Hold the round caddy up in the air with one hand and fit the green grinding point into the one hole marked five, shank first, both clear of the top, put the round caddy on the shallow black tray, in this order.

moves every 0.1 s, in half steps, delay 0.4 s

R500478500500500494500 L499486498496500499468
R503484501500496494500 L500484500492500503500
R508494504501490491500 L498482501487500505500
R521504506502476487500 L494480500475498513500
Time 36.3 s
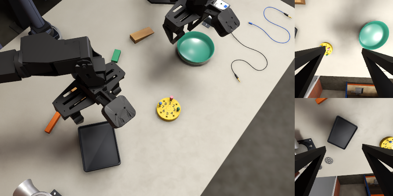C565 R477659316499600500571501570066 L532658368500600501571499570066

R536516507501460478500 L487478500463496523500
R549524508503444472500 L483474499452494533500
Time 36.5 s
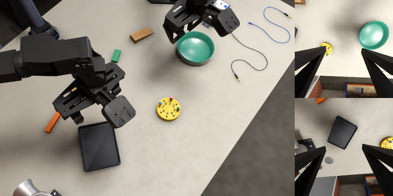C565 R477659316499600500571501571066 L532658368500600501571499570055

R561536511503432465500 L478474499444494540500
R569542510503424461500 L478476497439492544500
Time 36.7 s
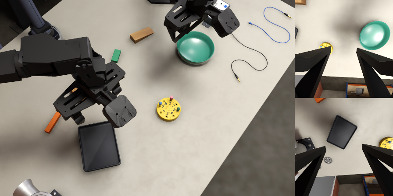C565 R478660316501600500568499574066 L531660368498600499571502570037

R577544510503422459500 L475474496436492547500
R580546511503420459500 L475474496436490547500
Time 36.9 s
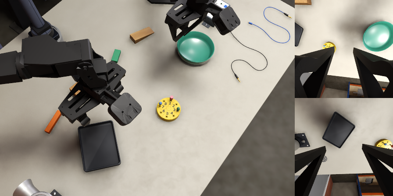C565 R481662317506600501557495582066 L530660368490599490570515570034

R580546511503422459500 L477474495436490547500
R582542512505422458500 L480476496437488549500
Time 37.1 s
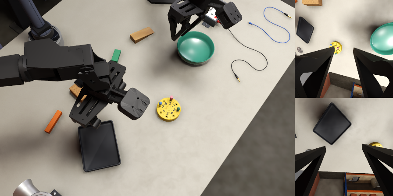C565 R486666318515599505537490592066 L528660368478595476566532568034

R585534513504422456500 L480476496438488549500
R586530515504422456500 L482480496439486550500
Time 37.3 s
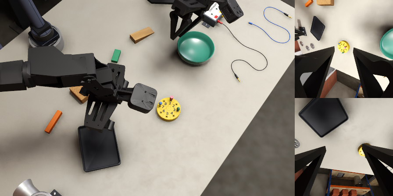C565 R492670319524597510514486598066 L525660367467586462560551562034

R586524517503424454500 L480484496442486552500
R580524517505428458500 L482486496444486553500
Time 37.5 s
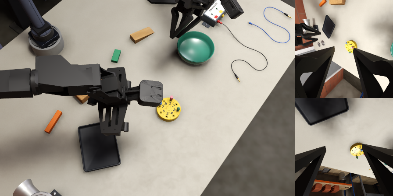C565 R498674320531593517490486598066 L523660367457574449552567553034

R570524514504434463500 L482488498447488554500
R561518511504444469500 L486494496452490550500
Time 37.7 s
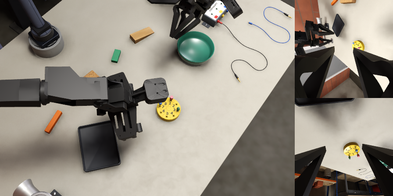C565 R504678321535590525466487593066 L521660367449560438542580543034

R551510508504454473500 L489494499456490545500
R540502505506466479500 L492494501465492535500
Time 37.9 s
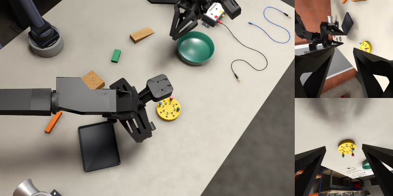C565 R509681323538586534446491584066 L519658366444542428530591530034

R531494504505476484500 L496496501475492525500
R522488503502486489500 L496496501484496516500
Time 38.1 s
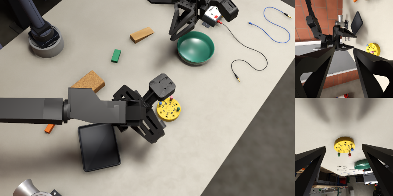C565 R514685324539583541432496573066 L517658366441524423517597517034

hold
hold
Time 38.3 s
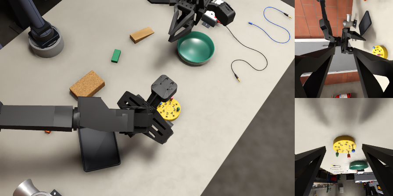C565 R517687325538580546424499565066 L517658366441510420507600507034

R507476502502498495500
hold
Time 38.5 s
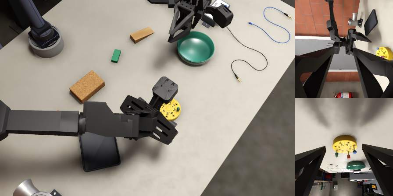C565 R518688325537579549421500561066 L517657366442502418502600502034

hold
R508486504502500495500
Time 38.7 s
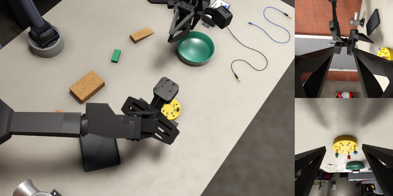C565 R519689325537579549420501560066 L517657366443501418501600501034

R507500508504502494500
R510518516506504494500
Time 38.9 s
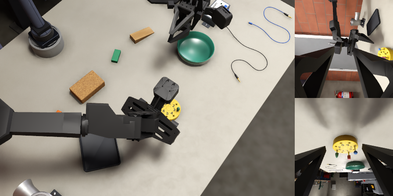C565 R519688325537579549420500560066 L517657366443501418500600500034

R512534523511504494500
R518532528513504494500
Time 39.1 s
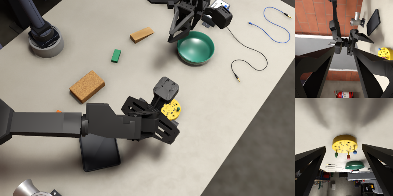C565 R518688325537579550420500560066 L517657366443501418500600500034

R522518526512504492500
R522502522
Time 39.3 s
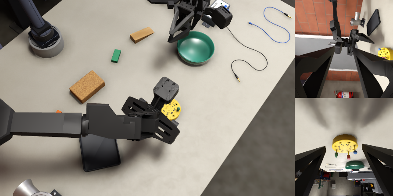C565 R519690326538578550420500560066 L517657366443501418500600500034

R518490517
R515482514502500493500
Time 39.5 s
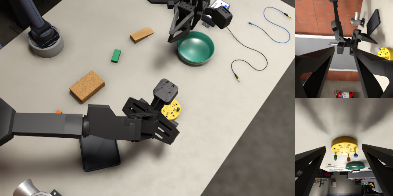C565 R520693328539576552421499561066 L517657366443501418500600500034

hold
hold
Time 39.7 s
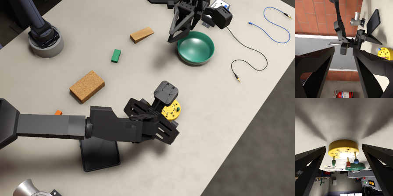C565 R521696329540574553421498562066 L517657366443501418500600500034

hold
hold
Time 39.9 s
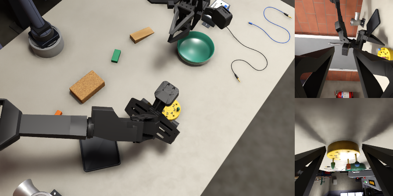C565 R521697330540574554421498561066 L517657366443501418500600501034

R512476504
R515478507501502496500
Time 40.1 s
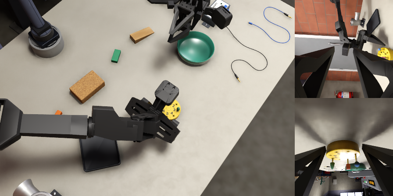C565 R522697330540574554421498561066 L517657366443501418500600501034

R518478511
R517478513
R515478514
R513478513
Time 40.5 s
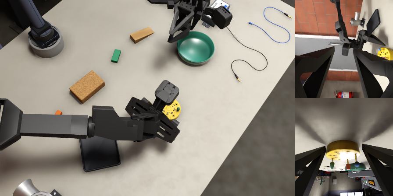C565 R522697330541574554421499561066 L517657366443501418500600501034

hold
hold
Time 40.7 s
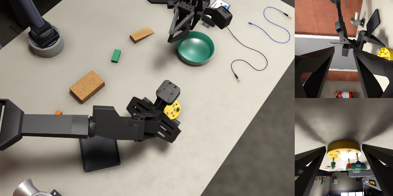C565 R523697331541574553422498562066 L517657366443501418500600501034

hold
hold
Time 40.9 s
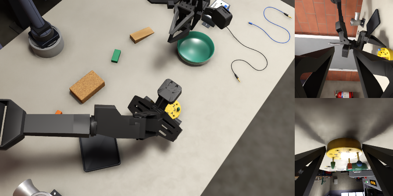C565 R523697332541574553422498562066 L517657366443501418500600501034

R508478506
R509476508
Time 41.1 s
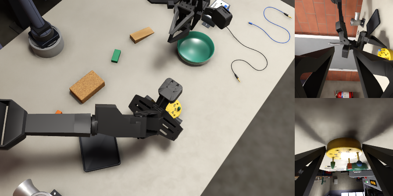C565 R524697332541574553422498562066 L517657366443501418500600501034

R510476509
R510476509501502496500
hold
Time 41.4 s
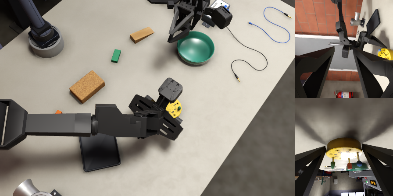C565 R524697332541574553422498562066 L517657366443501418500600501034

hold
hold
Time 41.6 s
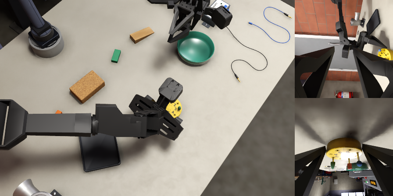C565 R524697332541574553422498562066 L517658366443501418500600501034

hold
R510476505
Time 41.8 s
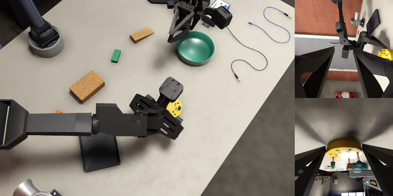C565 R524697333541574553422498562066 L517658366443501418500600501034

R513474506
R513474508502502493500
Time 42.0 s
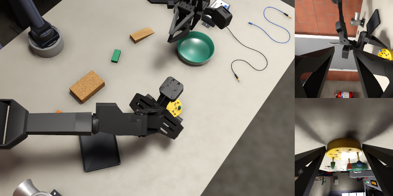C565 R524697333541574553422498563066 L517658366443501418500600501034

R511476509
R509476508501502496500
R509476508
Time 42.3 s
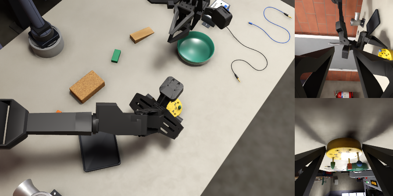C565 R524697333541574553422498563066 L517658366443501418500600501034

hold
hold
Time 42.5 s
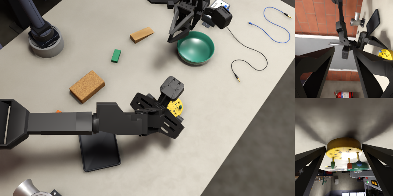C565 R525697333541574553422498563066 L517658366442501418500600501034

hold
hold
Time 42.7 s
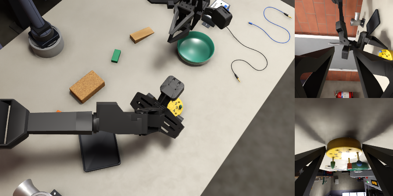C565 R525697334541574553423498564066 L517658366442501418500600501034

R510474505502502493500
R513474506
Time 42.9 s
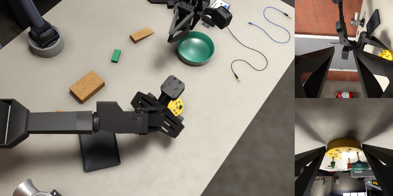C565 R525697334542574552423498564066 L517658366442501418500600501034

R513474508
R513474508
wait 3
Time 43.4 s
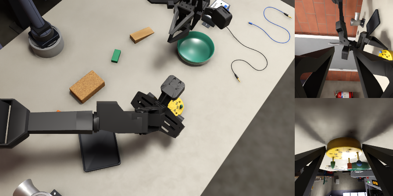C565 R525697334542574552423498564066 L517658366442501418500600501034

hold
hold
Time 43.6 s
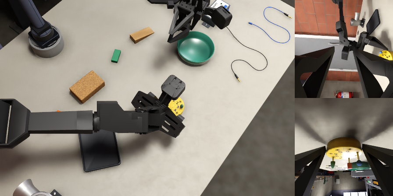C565 R526697334543574552424498565066 L517658366442501418500600501034

R506476504501500496495
hold
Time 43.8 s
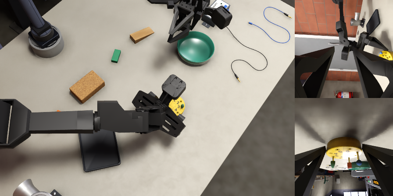C565 R526697334543574552424499565066 L517658366442501418500600501034

hold
R506476504501500496505
L497496499498500501500
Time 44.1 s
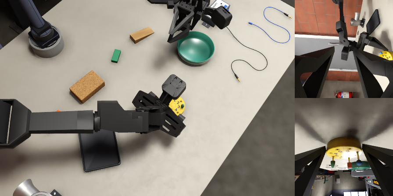C565 R526697334543574552424498565065 L517658366442501418500600501034

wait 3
R510430505501500489500
R515390506503500484500
R515374506502500482500
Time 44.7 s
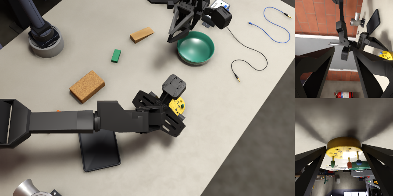C565 R526697334543574552424498565065 L516658366442500418500600501034

R515370506
R512380504
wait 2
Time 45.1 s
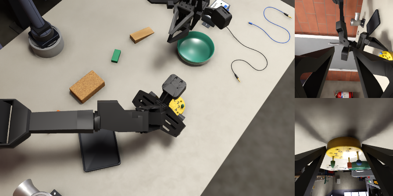C565 R526695334543574552424498565065 L516658366442500418500600501034

R510408505
R510408505
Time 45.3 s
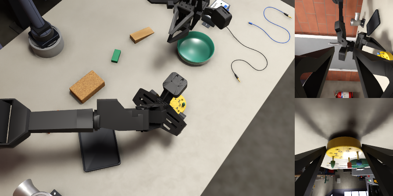C565 R527692334543573552424498565065 L516658366442500418500600501034

R508404506 L498494494
R504398505 L498492488497500499500
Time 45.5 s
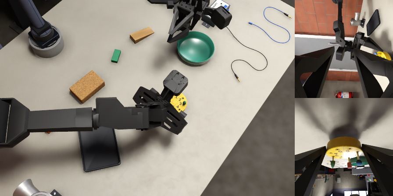C565 R527691334544573552424499565065 L516658366442501418500600501034

R494386502503502484500 L495492485
R485376499502506487500 L494492481
R472374497504516486500 L490494478
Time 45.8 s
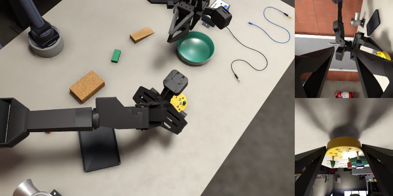C565 R527691334544573552424499565065 L516658366442500418500600501034

R461378497502526489500 L487496475496500499500
R448386497502536489500 L485496469
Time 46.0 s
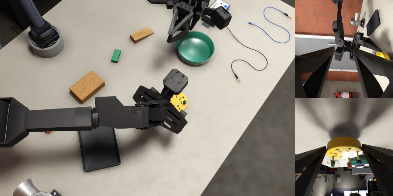C565 R526689334544573552424499565065 L516657366442501418500600501034

R438396498503544490500 L481498464
R431402496505548490500 L478498461
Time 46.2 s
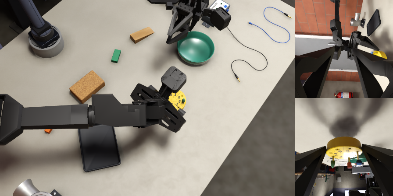C565 R524685334545573551426499567065 L515657365442501418500600501034

R428408495505550490500 L475498458
R428412493505550490500 L471498453
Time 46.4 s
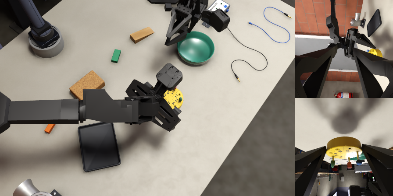C565 R521681333549573547432498573065 L514658363442500418500600500034

R428414493504548492500 L469500447
R428416493504548492500 L465500442
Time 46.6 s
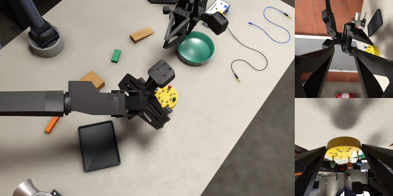C565 R516679333554573541443497582065 L513658361442500418500600500034

R428416493502548493500 L463500441
R428418493502546493500 L461500441
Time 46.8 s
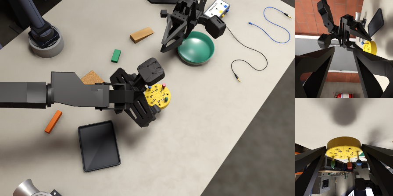C565 R510676332559573534455495589065 L511658358442500418500600500034

R430422492502544493500 L462498443496500499500
R436426492501538491500 L465498447
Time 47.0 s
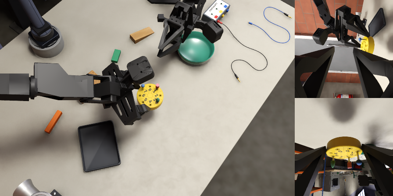C565 R504674331562574526468494595065 L508659354442500418500600500034

R444432492499532492500 L469496453
R456440494499524492500 L477494463
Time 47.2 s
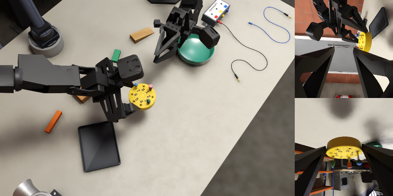C565 R499672330564575517482493598065 L506660350442500418500600500034

R469446496499516492500 L483492474
R480452498 L490490482
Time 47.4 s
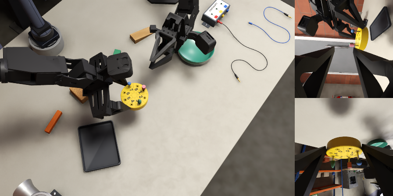C565 R494669330565575510495492600065 L503660346442500418500600500034

hold
hold
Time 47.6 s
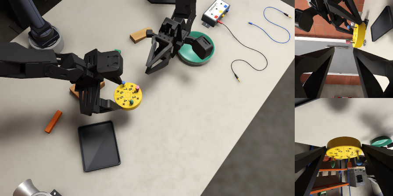C565 R490668329565575504503492600065 L501660343442500418500600500034

L497492492
hold
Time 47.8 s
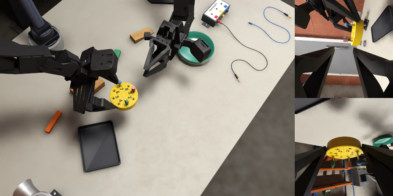C565 R489667329566575502506493600065 L500660342442500418500600500034

R498462501502500493500 L487498494495504498500
R500466500 L477504493494508496500
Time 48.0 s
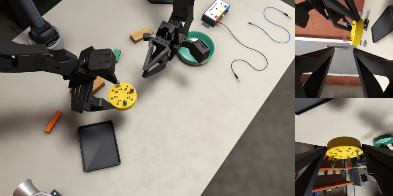C565 R488667329566575501506493600065 L500660342442500418500600500034

L457518491494514494500
R503466501 L444528490494520494500
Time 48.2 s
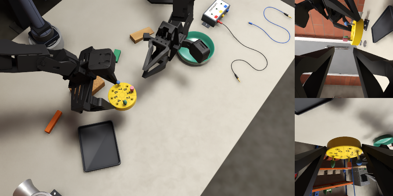C565 R488667329566576501506493600065 L500661341442500418500600500034

L445528483496518493500
L456520475
